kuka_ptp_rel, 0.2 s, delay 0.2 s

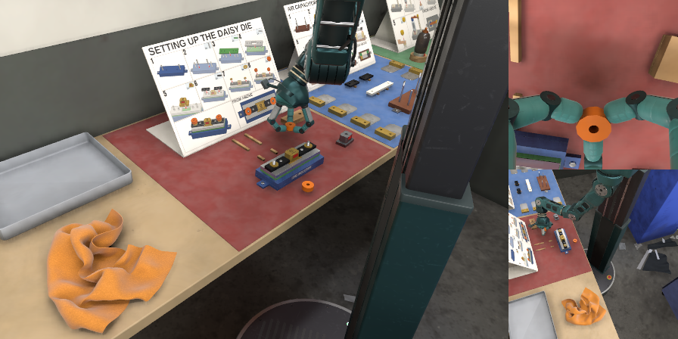R joints 79 20 63 34 -103 61, 210 -350 30, 0 -1 -100, -74 -67 1, 24, tips 0 -20 135, 17 10 135, -18 10 136. Torso joints 828. Base. Camera 24 685 656, 22 -78 -59, -96 -29 3

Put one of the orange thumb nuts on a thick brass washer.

PTP_REL {A1 0.01, A2 -0.27, A3 1.62, A4 0.26, A5 -1.10, A6 0.81}
GRIP(9.1)
